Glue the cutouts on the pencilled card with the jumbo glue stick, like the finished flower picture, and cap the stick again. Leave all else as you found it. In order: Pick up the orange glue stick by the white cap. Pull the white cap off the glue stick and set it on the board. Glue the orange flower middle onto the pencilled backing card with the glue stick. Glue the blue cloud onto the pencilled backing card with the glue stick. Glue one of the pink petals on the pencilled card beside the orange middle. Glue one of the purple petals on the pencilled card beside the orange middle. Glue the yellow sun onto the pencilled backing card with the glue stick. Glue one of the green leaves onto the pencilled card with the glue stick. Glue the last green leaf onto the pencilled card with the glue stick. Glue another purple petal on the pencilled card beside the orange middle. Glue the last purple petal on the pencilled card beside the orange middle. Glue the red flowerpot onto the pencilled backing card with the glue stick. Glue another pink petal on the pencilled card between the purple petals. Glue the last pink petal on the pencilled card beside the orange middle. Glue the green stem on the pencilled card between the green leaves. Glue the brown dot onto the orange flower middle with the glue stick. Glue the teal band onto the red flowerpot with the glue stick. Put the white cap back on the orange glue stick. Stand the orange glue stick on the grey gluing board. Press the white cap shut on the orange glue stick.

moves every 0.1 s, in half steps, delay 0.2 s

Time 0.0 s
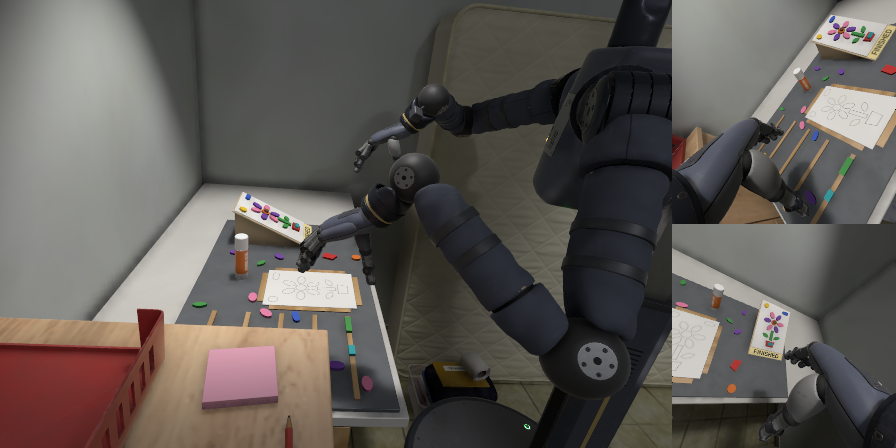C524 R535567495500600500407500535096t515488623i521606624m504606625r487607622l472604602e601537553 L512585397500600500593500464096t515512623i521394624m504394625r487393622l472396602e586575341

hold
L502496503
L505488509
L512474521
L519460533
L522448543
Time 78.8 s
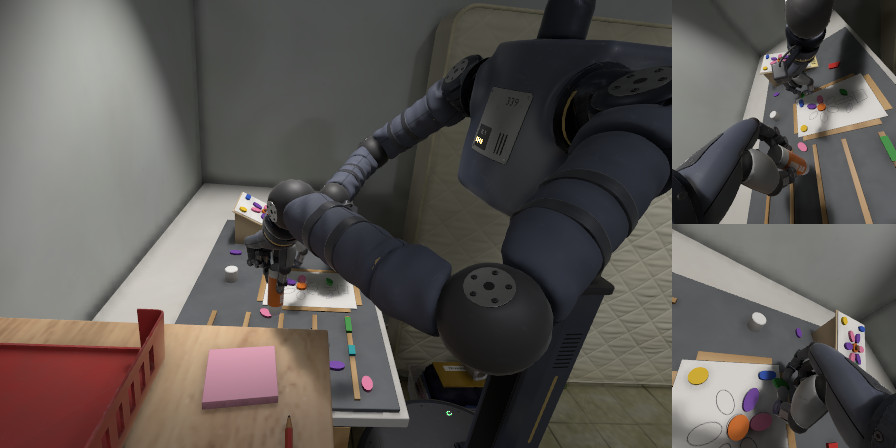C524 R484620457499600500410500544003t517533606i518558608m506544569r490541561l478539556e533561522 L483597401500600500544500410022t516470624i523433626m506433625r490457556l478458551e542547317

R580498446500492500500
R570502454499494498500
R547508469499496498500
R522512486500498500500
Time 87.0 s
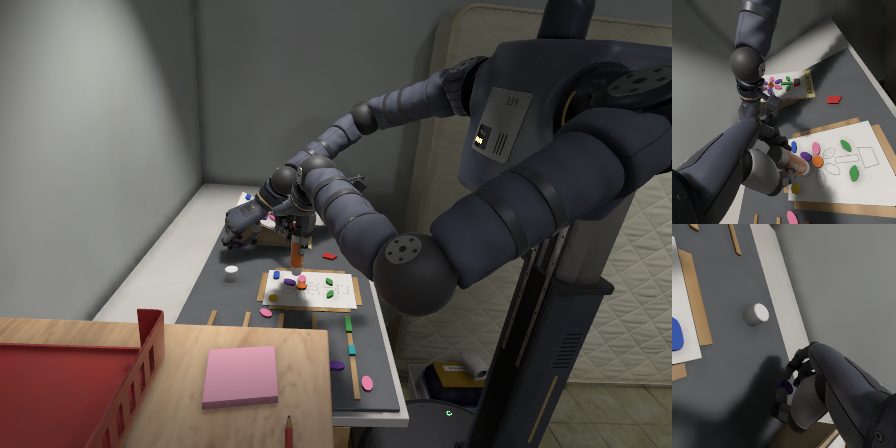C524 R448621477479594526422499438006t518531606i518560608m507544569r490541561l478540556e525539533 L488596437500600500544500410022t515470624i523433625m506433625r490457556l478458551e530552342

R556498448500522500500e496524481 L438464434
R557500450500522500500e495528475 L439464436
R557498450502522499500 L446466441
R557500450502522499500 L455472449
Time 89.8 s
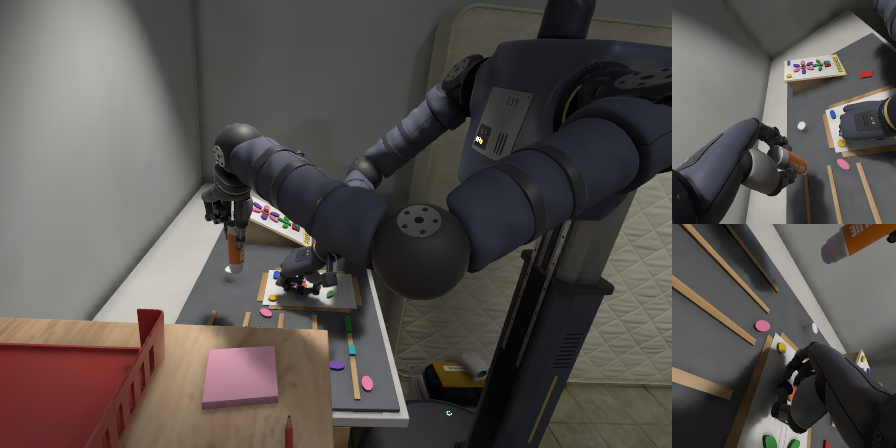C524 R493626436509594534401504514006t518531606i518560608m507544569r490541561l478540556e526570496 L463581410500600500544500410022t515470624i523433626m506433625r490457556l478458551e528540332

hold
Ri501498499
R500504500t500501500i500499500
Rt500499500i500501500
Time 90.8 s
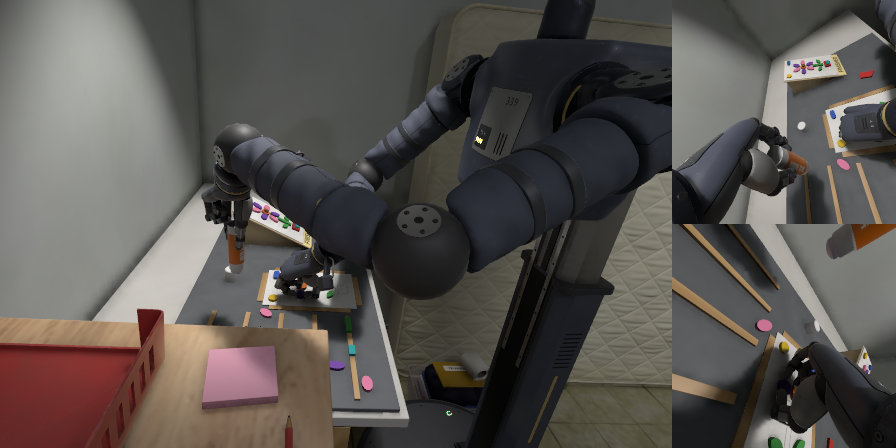C524 R492626436510594533401505516009t518529606i518561608m507544569r490541561l478540556e526570495 L463581410500600500544500410022t515470624i523433626m506433625r490457556l478458551e528540332

R485476474495476498500r500500502
R481492467495468496500i500501500m500500502r500500502
R479498463493466495500r500500502l500500501
R478500462493464495500
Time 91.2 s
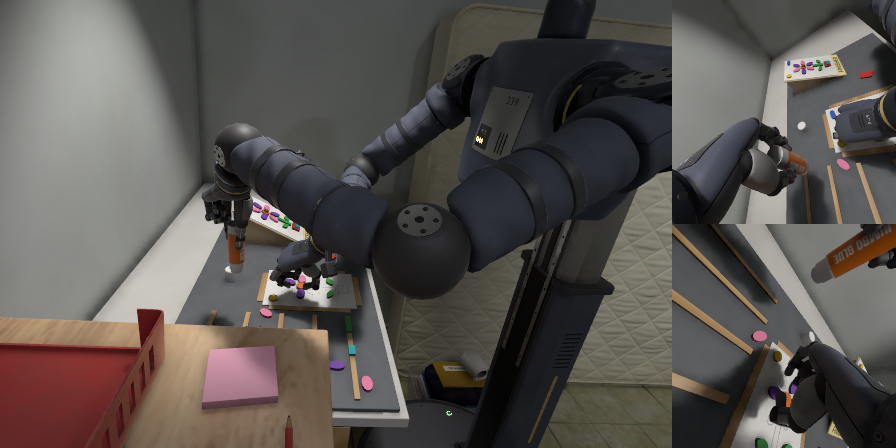C524 R490620431507595532400507503015t518526606i517567608m507544573r490541564l479539559e522567495 L463581410500600500544500410022t515470624i523433626m506433625r490457556l478458551e528540332

R481500462493464495500e482482501
R485500460491464496500e482482501
R491500459491464496500
R495500459493464495500
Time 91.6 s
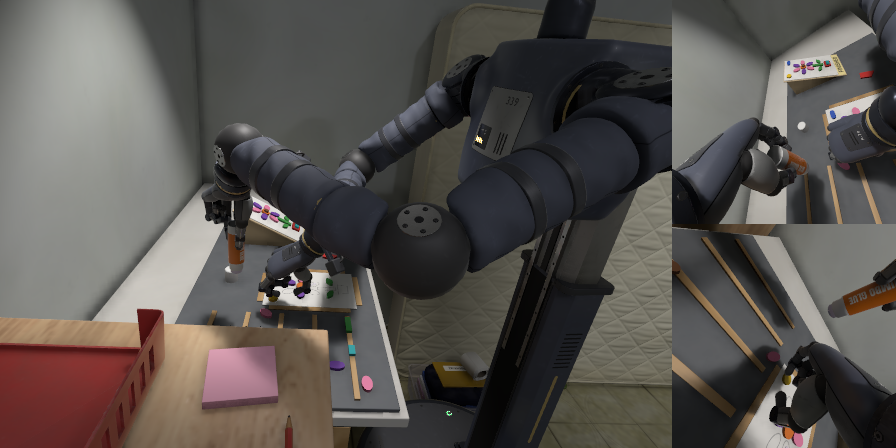C524 R485620422503596528404510475015t518526606i517568608m507544574r490541566l479539559e519563495 L463581410500600500544500410022t515470624i523433626m506433625r490457556l478458551e528540332

R499498457494464497500
R505500456492464498500
R511500455491464496500
R514500455493464495500
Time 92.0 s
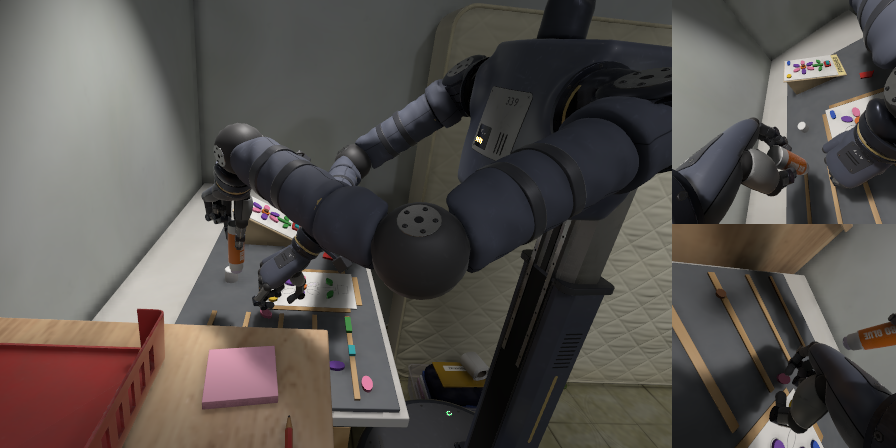C524 R484620414499597524413511452015t518526606i517568608m507544574r490541566l479539559e517562494 L463581410500600500544500410022t515470624i523433626m506433625r490457556l478458551e528540332

R519500457493464495500
R524500457491466496500e489488492
R528498459491466496500e489488492
R530498463493464495500
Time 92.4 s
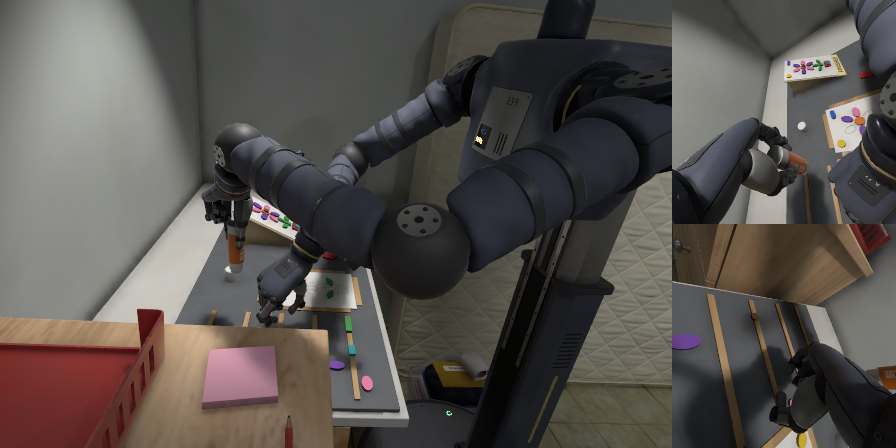C524 R487620404497598518430511429015t518526606i517568608m507544574r490541566l479539559e515560492 L463581410500600500544500410022t515470624i523433626m506433625r490457556l478458551e528540332

R536500466493464495500
R539500467493464495500
R544500468493464495500
R548500471493464495500
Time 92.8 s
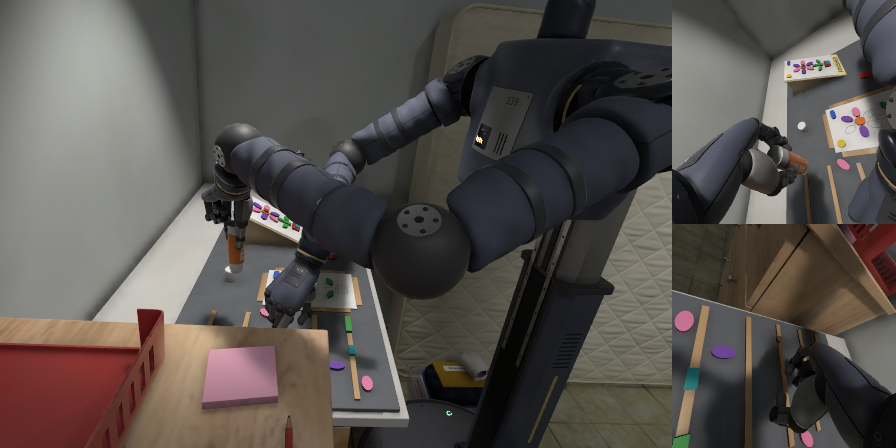C524 R495620394496599510455508411015t518526606i517568608m507544574r490541566l479539559e513558490 L463581410500600500544500410022t515470624i523433626m506433625r490457556l478458551e528540332

R549500473493464495500
R550500474493464495500
R546500476493466495500
R541504479493468495500
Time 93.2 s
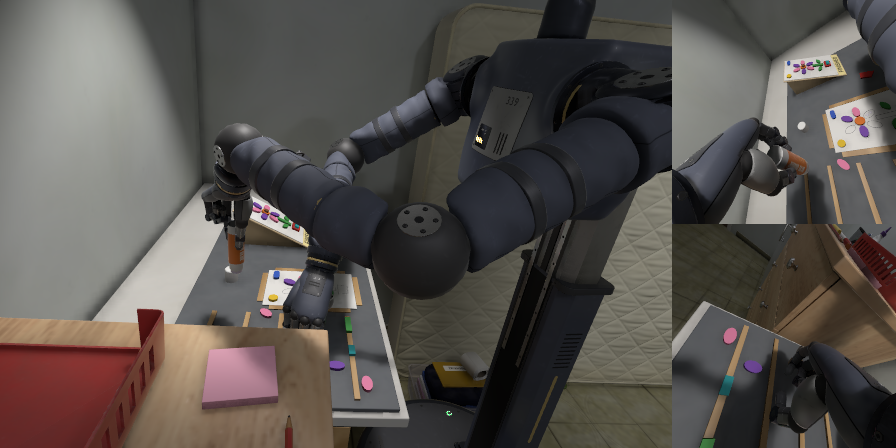C524 R504621388497600505479504402015t518526606i517568608m507544574r490541566l479539559e512557488 L463581410500600500544500410022t515470624i523433626m506433625r490457556l478458551e528540332

R529510486496478497500
R516514491499492498500
R507512496499498498500
hold
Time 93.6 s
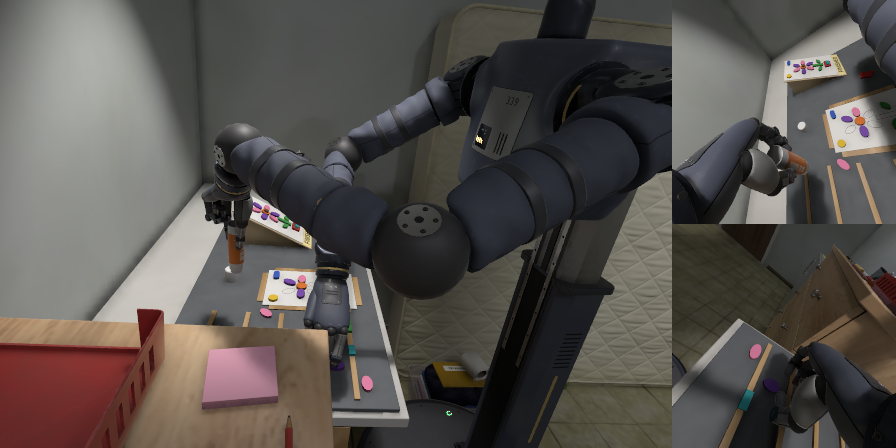C524 R513622383499600500502500400015t518526606i517568608m507544574r490541566l479539559e511556485 L463581410500600500544500410022t515470624i523433626m506433625r490457556l478458551e528540332

hold
hold
hold
R503512501500502500500
R503524501500504500500e506508499
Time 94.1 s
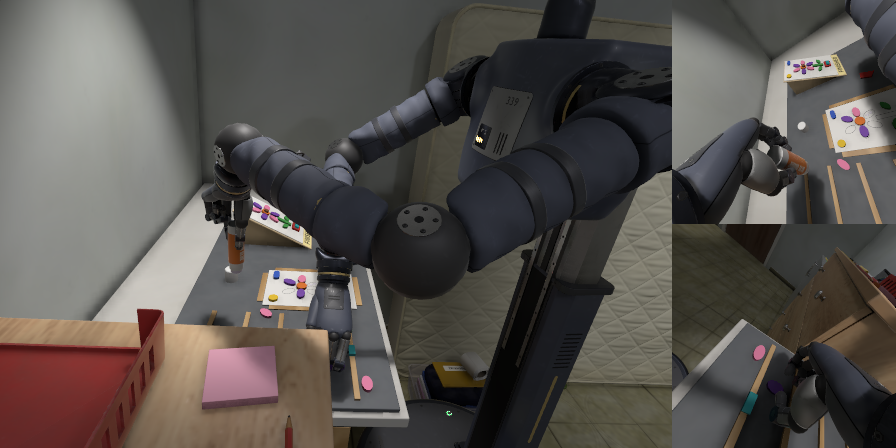C524 R514623383500600500502500400015t518526606i517568608m507544574r490541566l479539559e511556484 L463581410500600500544500410022t515470624i523433626m506433625r490457556l478458551e528540332

R503526501500504500500
R500520500t500504500i500496500
R500512500t500505500i501495500
hold
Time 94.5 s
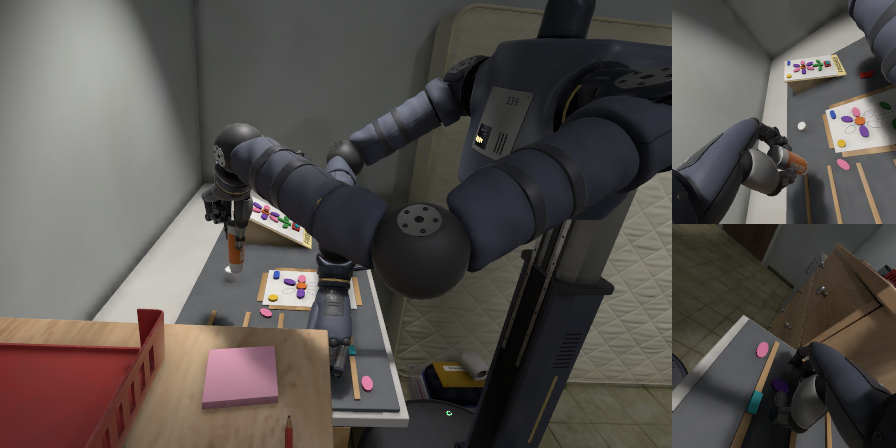C524 R514627383500600500500500400015t518526606i517568608m507544574r490541566l479539559e512558484 L463581410500600500544500410022t515470624i523433626m506433625r490457556l478458551e528540332

R501502502t500503500i501495500
Ri500495500
Rt500502500i500495500
R500500500t500499499i500499499r500500499
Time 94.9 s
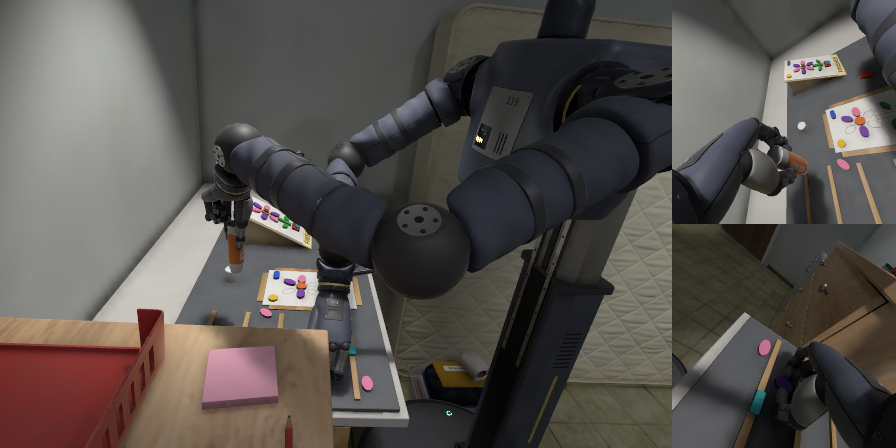C524 R514629383500600500500500400007t518531607i518562608m507544574r490541566l479539559e513559484 L463581410500600500544500410022t515470624i523433626m506433625r490457556l478458551e528540332

Rm500500498r500500498l500500498
Rt500500499m500500497r500500497
Rt500503499i500497499m500500497r500500497l501500497
Rt500503500i500497500m500500497
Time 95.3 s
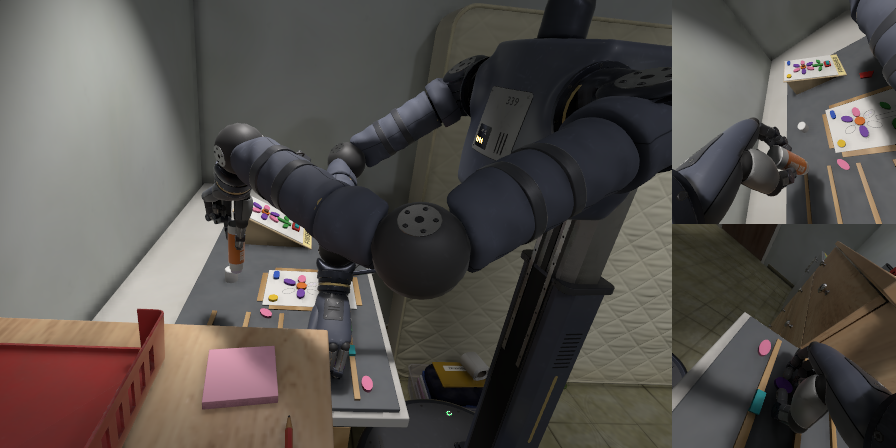C524 R514629383500600500500500400007t517530606i518561608m507544573r490541565l479539559e513559484 L463581410500600500544500410022t515470624i523433626m506433625r490457556l478458551e528540332

R502496499t500502500l500501498
R500492500r500501499
R500488500
R500484500
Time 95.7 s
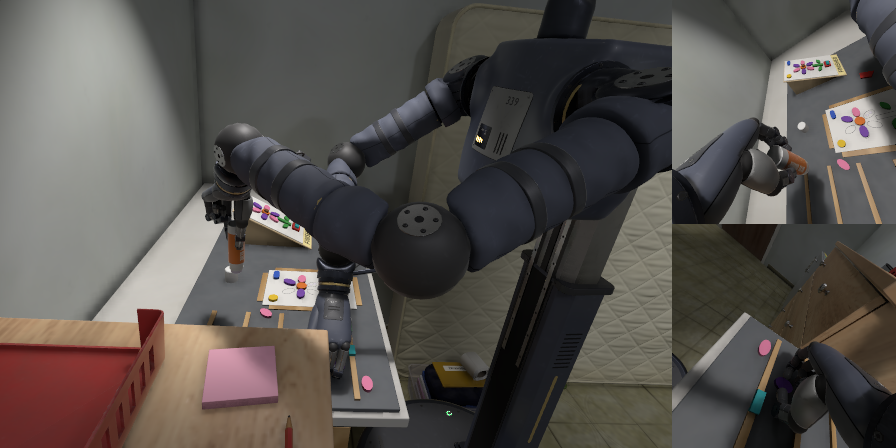C524 R514628383500600500500500400006t517531607i518561608m507544569r490540562l479539556e513559484 L463581410500600500544500410022t515470624i523433626m506433625r490457556l478458551e528540332

R500478500
R498472505500498500500
R493476532500492500500
R487482562500484500500
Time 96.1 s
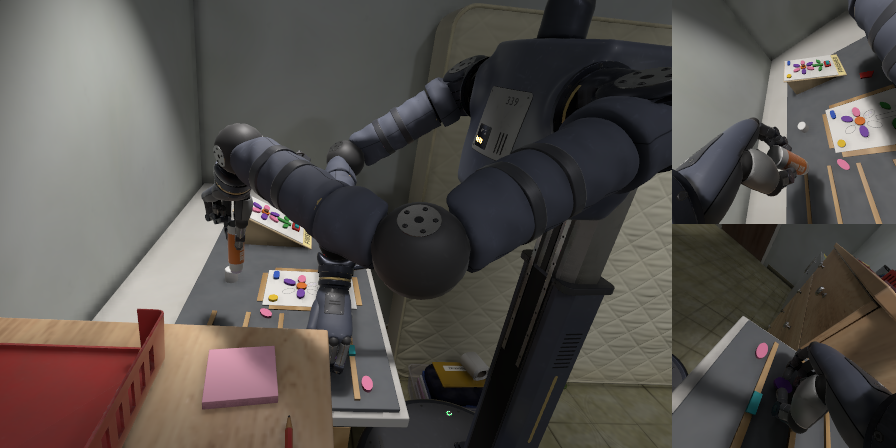C524 R514624383500600500500500400006t518531607i518561608m507544569r490541561l478540555e511557485 L463581410500600500544500410022t515470624i523433626m506433625r490457556l478458551e528540332

R480488587500478500500
R478496600500474500500
R476498603500472500500
R476498603500472500500
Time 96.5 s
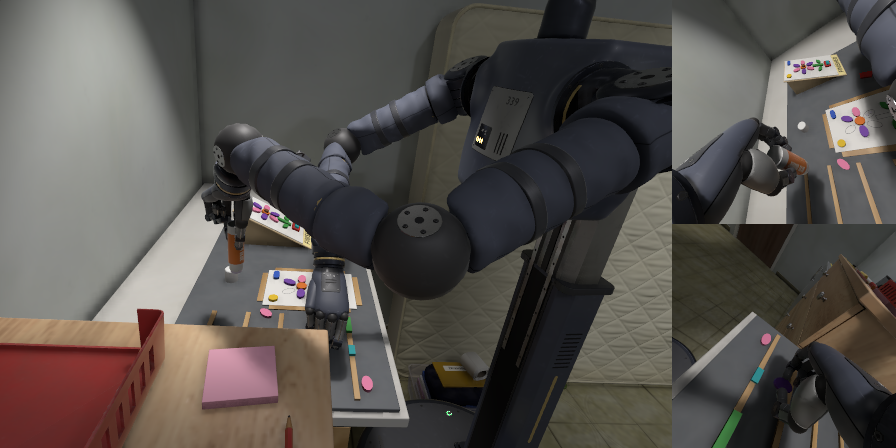C524 R511621395499600500511500401006t518531607i518561608m507544569r490541561l478540555e509551495 L463581410500600500544500410022t515470624i523433626m506433625r490457556l478458551e528540332

R476498603502474499500
R477500602502474499500e519472563
R476498603500472500500e521476557
R475498602500472500500e525482553
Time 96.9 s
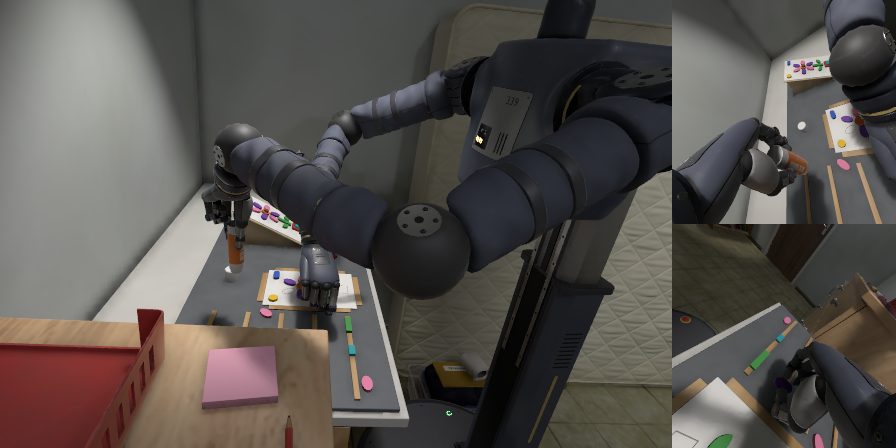C524 R506620418499600500531500405006t518531607i518561608m507544569r490541561l478540555e511543512 L463581410500600500544500410022t515470624i523433626m506433625r490457556l478458551e528540332

R477498593500474500500e525486544
R482502581502476499500e518486531 L500498500
R489508554502484499500
R492512527
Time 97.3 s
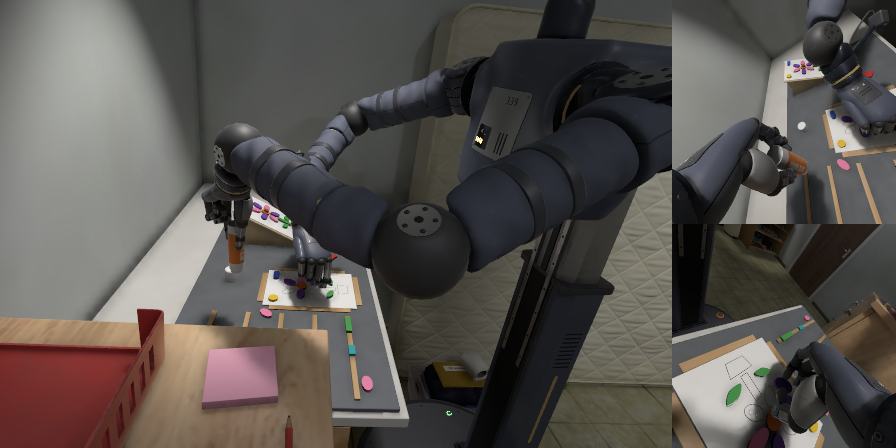C524 R501620441499600499549500413006t518531607i518561608m507544569r490541561l478540555e517538524 L463581410500600500544500410022t515470624i523433626m506433625r490457556l478458551e528540332

R499510510
hold
hold
hold
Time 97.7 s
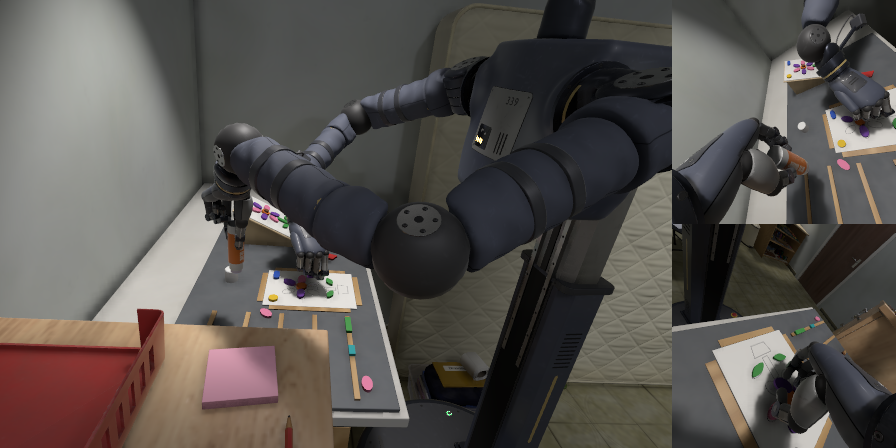C524 R499622449500600500555500417006t518531607i518561608m507544569r490541561l478540555e518538527 L463581410500600500544500410022t515470624i523433626m506433625r490457556l478458551e528540332

R499500498500498500500
hold
hold
hold
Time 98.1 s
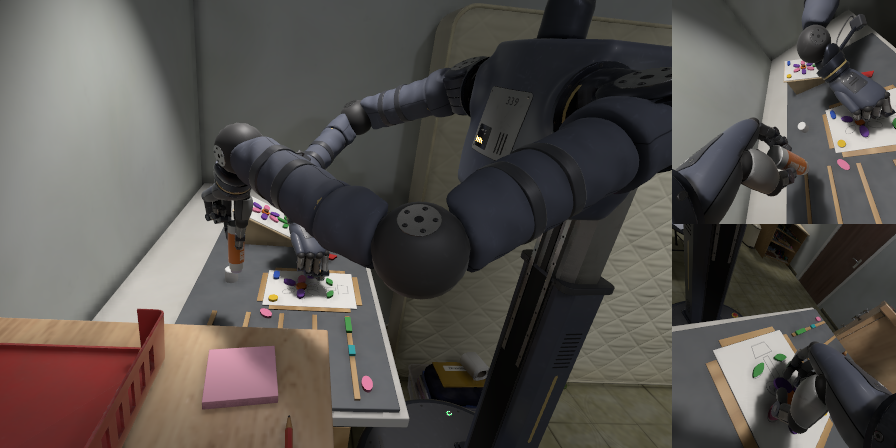C524 R499622449500600500556500417006t518531607i518561608m507544569r490541561l478540555e518538526 L463581410500600500544500410022t515470624i523433626m506433625r490457556l478458551e528540332

R503506501504502503500
R503516501507502505500
R502522499506502506500
R502522499505502504500
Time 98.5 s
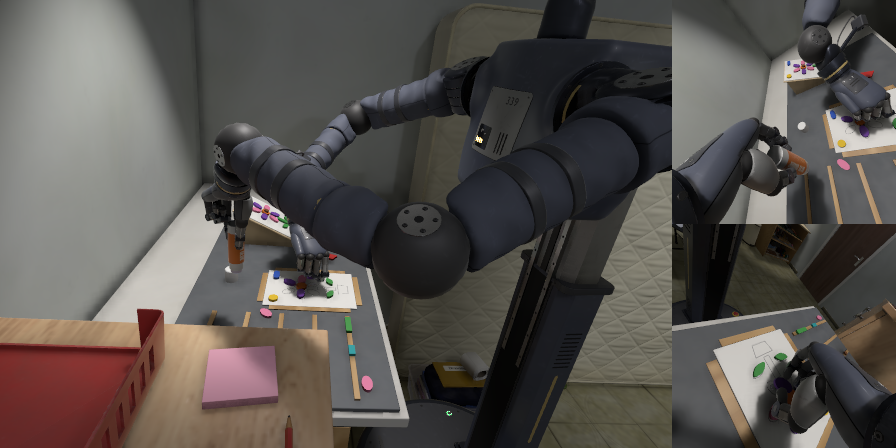C524 R499623449499600502555502417006t518531607i518561608m507544569r490541561l478540555e518538526 L463581410500600500544500410022t515470624i523433626m506433625r490457556l478458551e528540332

R503518501503500501500
R500512500
hold
Rt500501499
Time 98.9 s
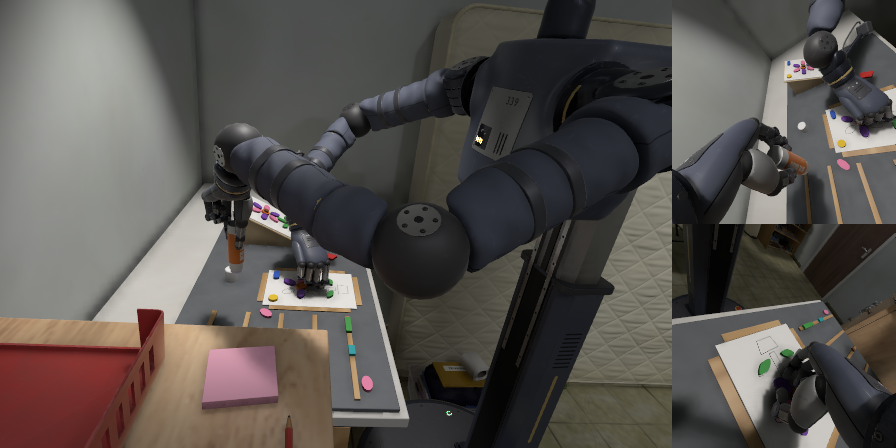C524 R499627449497600505555506417006t518531607i518561608m507544569r490541561l478540555e518539525 L463581410500600500544500410022t515470624i523433626m506433625r490457556l478458551e528540332

Ri500499500
Rt500499500i500501500
R500498500t500498500i500502500
R500494500t500499500i500501500 L503500501
R500484500t500498500i500503500m500500501 L511502508
R501476502t499492500i499510499m500500503r500500502l500500502 L522506515
R503466510500504500500t499493500i499509499m500500504r500499503 L542514529e506508494
